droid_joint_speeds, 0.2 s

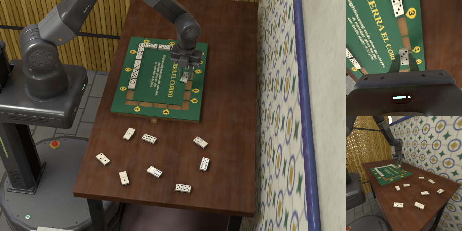R joints -26 51 87 0 42 -56, 544 165 84, 0 -1 -100, 99 -14 0, 23. Torso joints 480. Base. Camera 659 -1175 1373, -8 66 -75, 99 13 1

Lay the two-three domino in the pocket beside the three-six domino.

[-0.26, 0.17, -0.30, 0.02, 0.12, -0.19, 0.86, 0.000, 0.000, 0.000, 0.00]
